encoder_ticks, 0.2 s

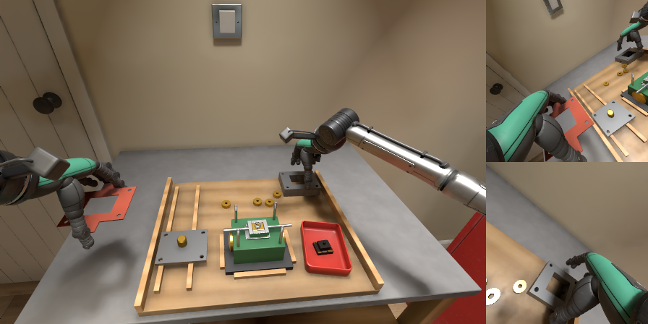R joints 78 40 -69 74 54 -62 35, 678 -225 73, -1 0 -100, 100 1 -1, 96, tips 15 -10 124, 24 103 125, 7 104 125, -10 40 66, -22 39 60. L joints 59 78 -45 133 64 -62 52, 466 201 178, 9 -20 -98, -99 11 -11, 96, tips 16 16 121, 21 -100 126, 4 -114 123, -12 -113 119, -28 -100 105. Torso joints 235. Base. Camera 152 -8 484, 82 -8 -57, -9 -100 1
2934,2503,1259,2893,2657,1348,2446,96,15,-10,124,24,103,125,7,104,125,-10,40,66,-22,39,60,2720,2939,1531,3561,2775,1340,2645,96,16,16,121,21,-100,126,4,-114,123,-12,-113,119,-28,-100,105,235,0,0,2048

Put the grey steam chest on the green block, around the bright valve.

2932,2503,1258,2894,2653,1351,2449,96,15,-10,124,24,104,125,7,104,125,-10,41,66,-22,39,60,2720,2939,1531,3561,2775,1340,2644,93,13,7,123,21,-96,127,5,-103,125,-11,-103,122,-28,-100,105,235,0,0,2048
